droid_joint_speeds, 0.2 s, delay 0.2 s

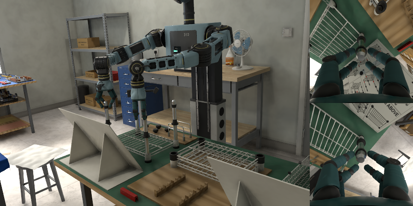R joints 68 28 -70 71 69 -92 95, 566 -170 231, 0 0 -100, 57 -82 0, 27, tips 18 -22 131, 19 21 131, -19 14 128, -19 -14 129. L joints 75 16 -79 52 75 -87 -100, 599 129 231, 0 0 -100, 71 70 0, 27, tips 19 22 131, 19 -21 131, -19 -18 130, -19 18 130. Torso joints 831. Base. Camera 1423 1076 627, -67 -69 -26, -70 71 -7

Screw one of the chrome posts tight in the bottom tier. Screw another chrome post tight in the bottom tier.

[0.16, -0.13, -0.18, -0.31, 0.14, 0.09, -2.35, 0.75, 0.000, 0.000, 0.000, 0.000, 0.005, 0.000, 0.000, 0.005, 0.002, 0.000, -0.006, 0.005, -0.06, 0.11, 0.13, 0.11, -0.09, -0.07, 2.22, 0.76, 0.000, 0.000, 0.000, 0.000, 0.000, 0.000, 0.000, 0.000, 0.000, 0.000, 0.000, 0.000, -0.003, 0.000, 0.000, 0.00]
